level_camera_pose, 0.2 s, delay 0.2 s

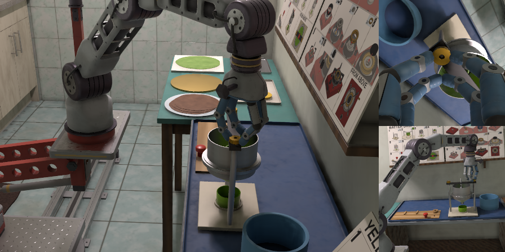R 119 431 887, 0 100 1, -79 -1 62, 19, tips 19 -17 145, 18 18 146, -18 6 142, -18 -6 142. Camera 675, 1 42 91, 100 -2 0
R530608472500600501421499562019t500500500i500500500m500500500r500500500

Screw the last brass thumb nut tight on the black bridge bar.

R529608472500600501407500538021t500499500i500501500m500501500r500499500
